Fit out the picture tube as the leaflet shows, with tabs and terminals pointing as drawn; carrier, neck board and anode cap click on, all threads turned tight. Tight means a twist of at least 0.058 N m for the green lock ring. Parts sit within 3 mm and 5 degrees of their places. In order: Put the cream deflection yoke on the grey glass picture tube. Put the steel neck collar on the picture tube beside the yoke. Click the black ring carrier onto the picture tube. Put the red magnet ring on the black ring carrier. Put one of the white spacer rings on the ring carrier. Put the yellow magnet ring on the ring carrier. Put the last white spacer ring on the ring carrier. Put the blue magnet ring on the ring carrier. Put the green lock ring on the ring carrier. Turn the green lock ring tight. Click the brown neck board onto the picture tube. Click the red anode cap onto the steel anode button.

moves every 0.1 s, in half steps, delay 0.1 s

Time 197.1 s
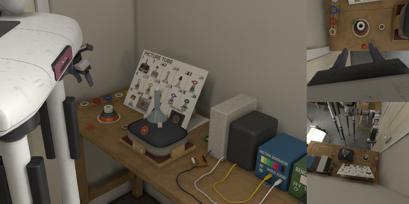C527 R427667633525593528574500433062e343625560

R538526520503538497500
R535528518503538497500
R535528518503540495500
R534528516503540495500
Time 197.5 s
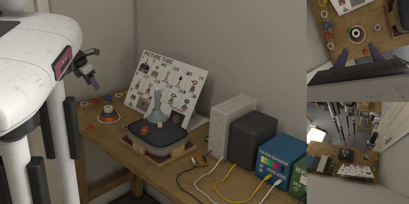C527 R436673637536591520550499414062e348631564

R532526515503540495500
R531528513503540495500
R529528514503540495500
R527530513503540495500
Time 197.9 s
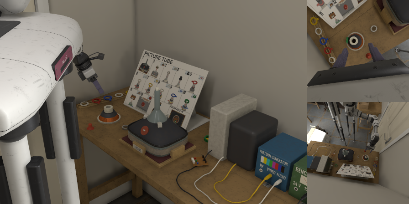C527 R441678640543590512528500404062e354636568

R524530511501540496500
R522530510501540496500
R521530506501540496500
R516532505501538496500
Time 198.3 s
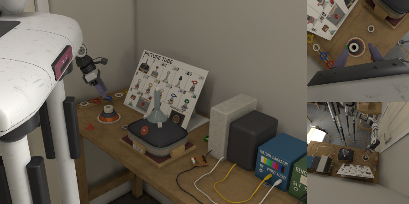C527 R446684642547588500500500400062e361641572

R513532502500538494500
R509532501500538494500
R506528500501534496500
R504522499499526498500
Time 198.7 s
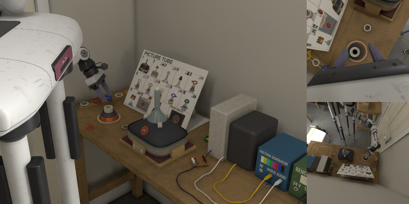C527 R448691642549586487475500403062e369644575

R502512499499514498500
hold
R498500501
hold
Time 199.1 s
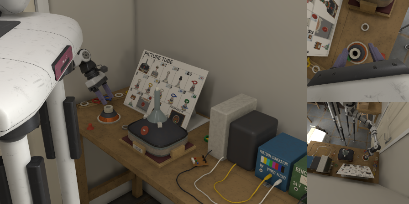C527 R448692642549586484468500405062e371645575

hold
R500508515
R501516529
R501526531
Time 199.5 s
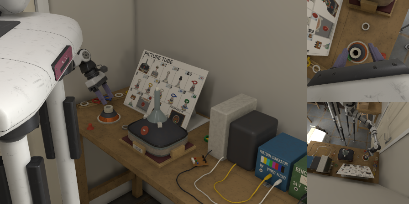C527 R448693645549586484469500405062e373645576

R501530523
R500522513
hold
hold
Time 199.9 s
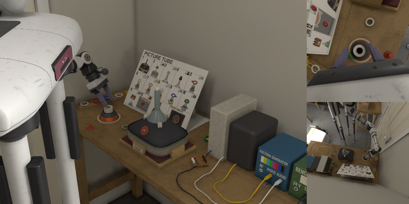C527 R448697648549586484469500405062e377646577

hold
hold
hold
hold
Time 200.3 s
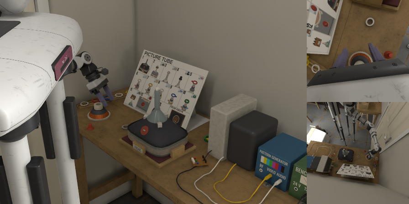C527 R448697648549586484469500405062e377646577

R483494512500494500500
R462490525500484500500
R444492534500476500500
R440500536500474500500
R454506527500480500500
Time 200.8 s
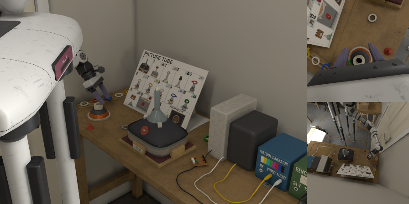C527 R440696653550586490480500402062e373645576

R474508517500486500500
R493506504500492500500
hold
hold
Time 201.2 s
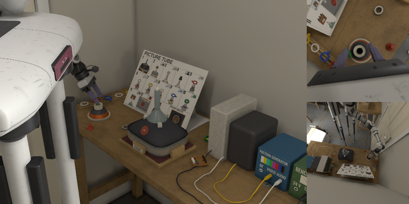C527 R435697656551586494489500401062e371646575

hold
R499522503
R497542503
R498546501
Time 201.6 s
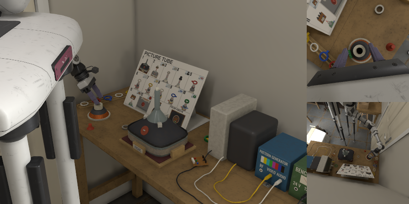C527 R435701656551586494489500401062e372647575

R500528500
R500516500
R500510500
hold
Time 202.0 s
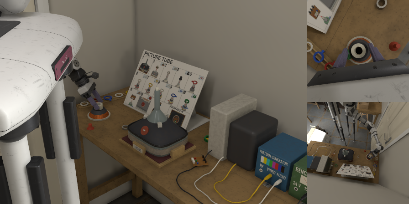C527 R435706656551586494489500401062e373649575

hold
R500498500500500500492
hold
hold
hold
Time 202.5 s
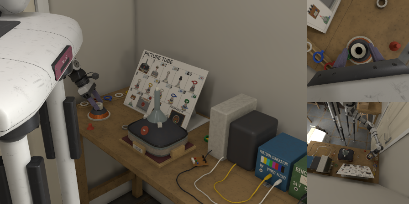C527 R435706656551586494489500401055e373649575

R500500500500500500492
hold
R500500500500500500492
hold
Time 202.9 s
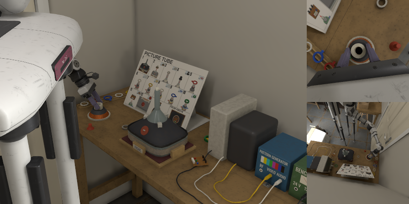C527 R435706656551586494489500401041e373649575

R500500500500500500492
hold
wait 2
R500474500500498500500
R500444500500494500500
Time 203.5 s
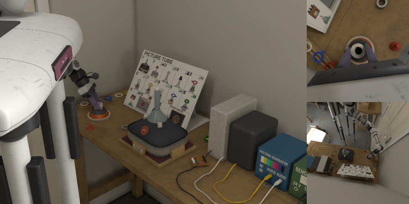C527 R435703656551586494490500401041e372649575

R502410499502486499500
R502394493501476497500
R508386485499468498500
R512386477500464500500
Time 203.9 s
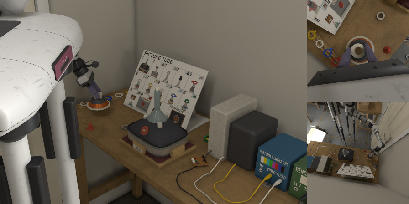C527 R436683654551586504508500400041e364641573

R520392469500464500500e454462481
R523400461500462500500e459458482
R530410455499460498500
R533418450499460498500
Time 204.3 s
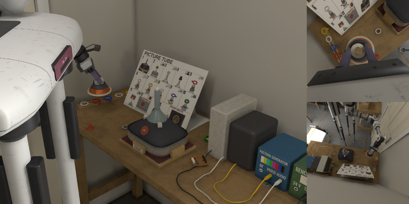C527 R440666647549586516530501405041e355632569

R538426446499460498500
R540432446500460500500
R543438445500460500500
R545444444499460498500
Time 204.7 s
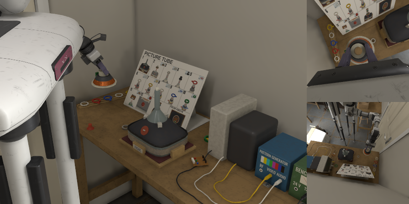C527 R448652637542586529556501417041e352621567

R549450443499460498500
R552454444500460500500
R555456443500460500500
R556460445499460498500
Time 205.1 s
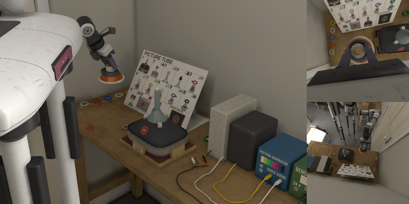C527 R460642624532585541578501438041e357608568

R558464444499460498500e557446516
R559468446500460500500
R561470447500460500500e577456520
R560472452499460498500e586478526
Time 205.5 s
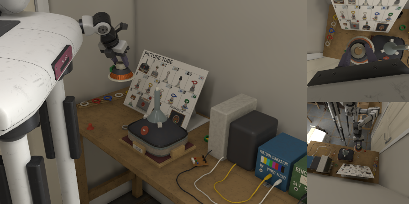C527 R470636614521585548591501459041e370597571

R561476454499460498500e591482524
R561480454500460500500
R562480456500460500500
R560482458500460500500
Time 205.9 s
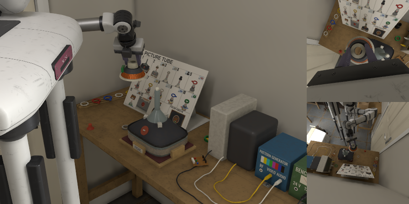C527 R483632605507586551599500486041e389592574

R560486463499460498500
R558490465500460500500
R555492468500460500500
R552494471500460500500
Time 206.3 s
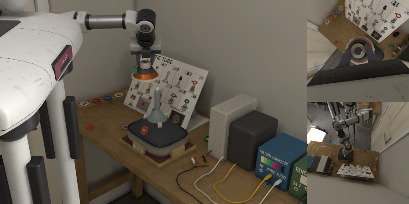C527 R494630598492586551599501514041e409587573

R547496475499460498500
R542498479500462500500
R533504484500462500500
R523508487502464499500
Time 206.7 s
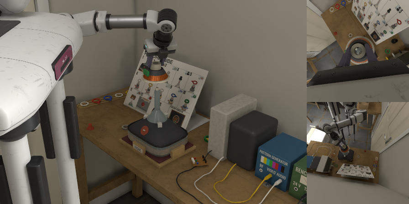C527 R503630594477586546590500544041e425587570

R512510492500470500500e540502487
R507508496500480500500e526500490
R502502499500488500500
hold
